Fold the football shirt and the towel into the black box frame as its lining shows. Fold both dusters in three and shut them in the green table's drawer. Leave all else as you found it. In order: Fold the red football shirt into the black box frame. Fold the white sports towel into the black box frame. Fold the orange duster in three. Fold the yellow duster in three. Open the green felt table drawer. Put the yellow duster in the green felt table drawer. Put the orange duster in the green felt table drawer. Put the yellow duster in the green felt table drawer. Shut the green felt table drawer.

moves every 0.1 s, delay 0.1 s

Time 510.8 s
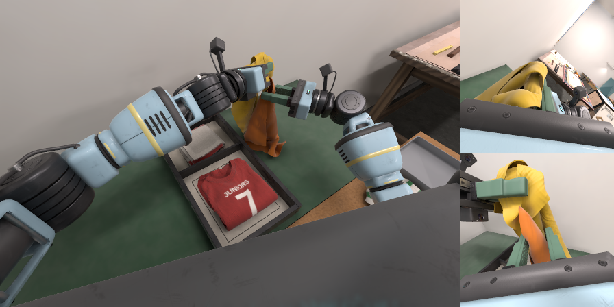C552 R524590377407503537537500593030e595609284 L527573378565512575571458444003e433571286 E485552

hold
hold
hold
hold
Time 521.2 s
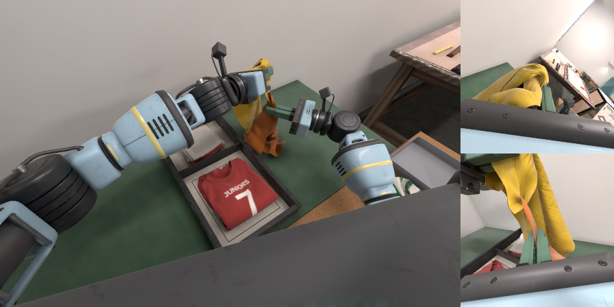C552 R528605376407501536536499593003e592613280 L528576378565513575572458445003e434572286 E485552

R506519498498501498500
R505519499
R505519499
R506519499
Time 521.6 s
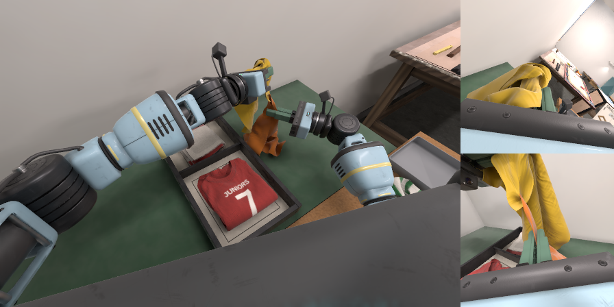C552 R529607376407500537537499593003e591613279 L528576378565513575572458445003e434572286 E485552

R506519498
R506520498
R506521499
R506521499
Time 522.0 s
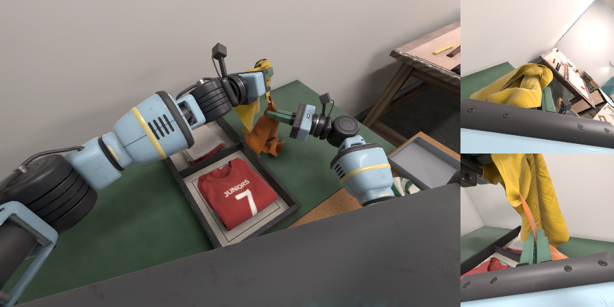C552 R530610376407500537537500593003e591614279 L528576378565513575572458445003e434572286 E485552

R506518499
hold
hold
R504514498
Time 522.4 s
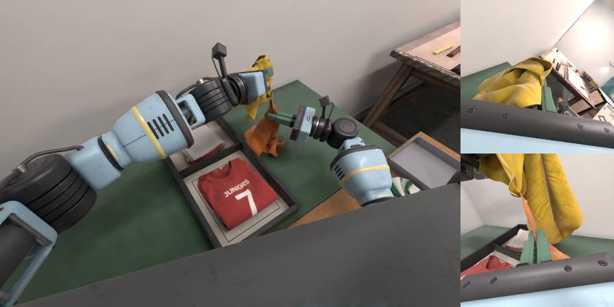C552 R530611376407500537537500593003e590614279 L528576377565514575572458445003e434572286 E485552

hold
hold
hold
hold
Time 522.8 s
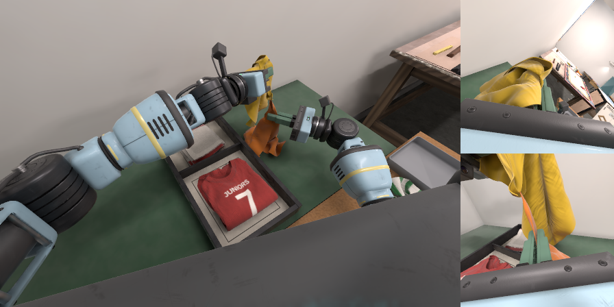C552 R530611376407500537537499593003e590614279 L528576377565514575572458445003e434572286 E485552

hold
hold
hold
hold
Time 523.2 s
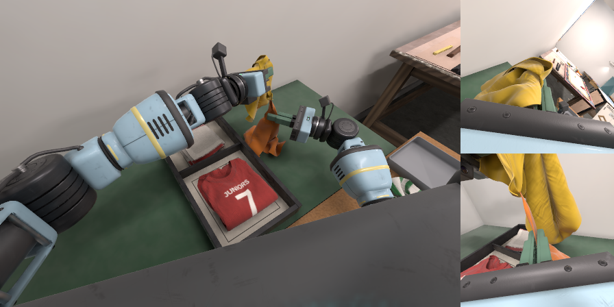C552 R530611376407500537537500593003e590614279 L528576377565514575572458445003e434572286 E485552

hold
hold
hold
hold
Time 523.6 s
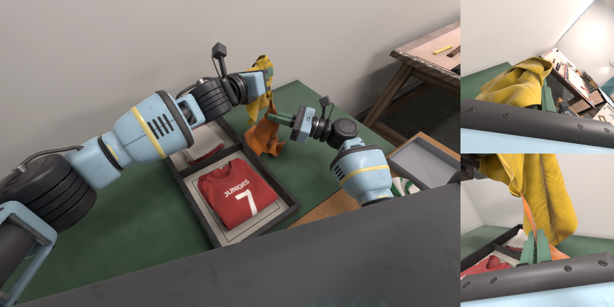C552 R530611376407500537537500593003e590614279 L528576377565514575572458445003e434572286 E485552

hold
hold
hold
hold
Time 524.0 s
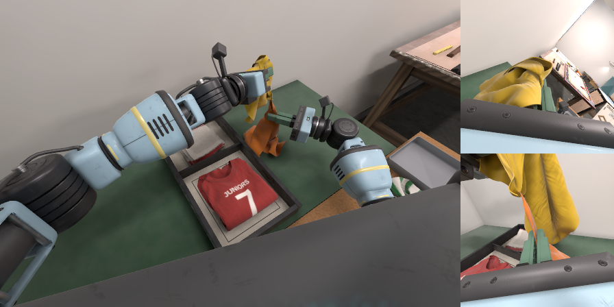C552 R530611376407500537537500593003e590614279 L528576377565514575572458445003e434572286 E485552

hold
hold
hold
hold
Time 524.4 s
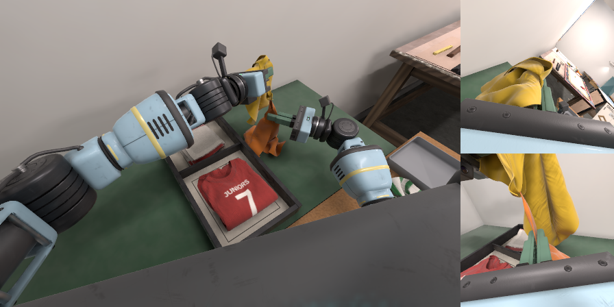C552 R530611376407500537537500593003e590614279 L528576377565514575572458445003e434572286 E485552

hold
hold
hold
hold
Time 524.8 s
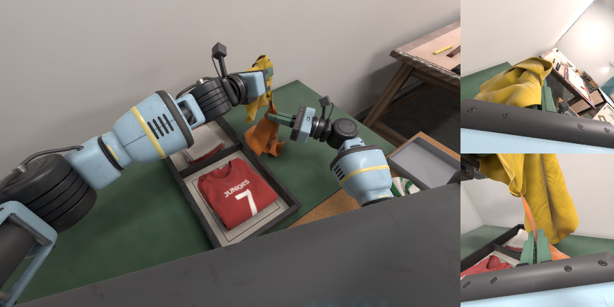C552 R530611376407500537537500593003e590614279 L528576377565514575572458445003e434572286 E485552

hold
hold
hold
hold
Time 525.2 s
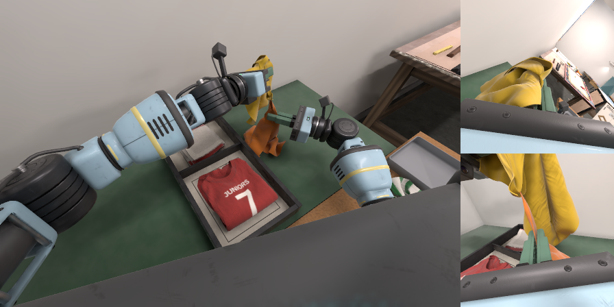C552 R530611376407500537537500593003e590614279 L528576377565514575572458445003e434572286 E485552

hold
hold
hold
hold
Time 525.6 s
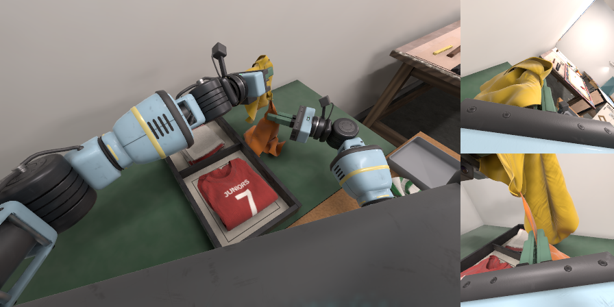C552 R530611376407500537537500593003e590614279 L528576377565514575572458445003e434572286 E485552

hold
hold
hold
hold
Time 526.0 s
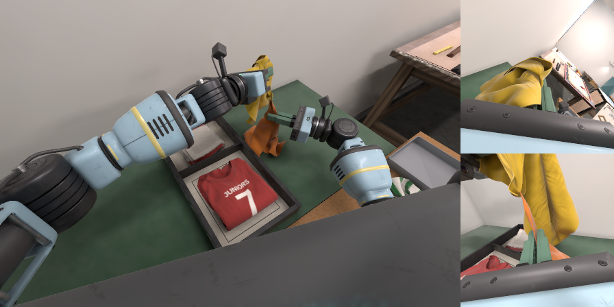C552 R530611376407500537537500593003e590614279 L528576377565514575572458445003e434572286 E485552

R501503499 L499491500501500499500
R498492498e510497500 L500495500500500500500
R496484498 L500494500
R495481498498500499500 L499494500499500500500
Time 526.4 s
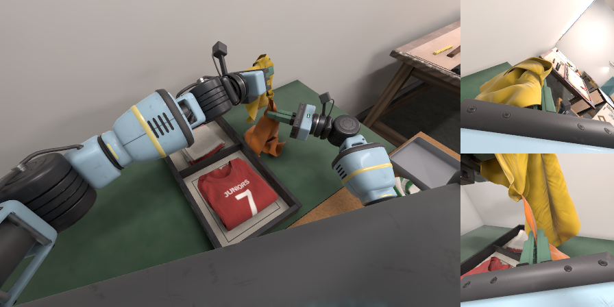C552 R529607375407503537537500593003e593613279 L528575377565514575572458445003e434571286 E485552

R496486500496500501500 L499497500497500497500
R497493500493500503500 L500500500496500494500
R498498500492501503500 L500501500495500493500
R499498500492501503500 L500500500495500492500
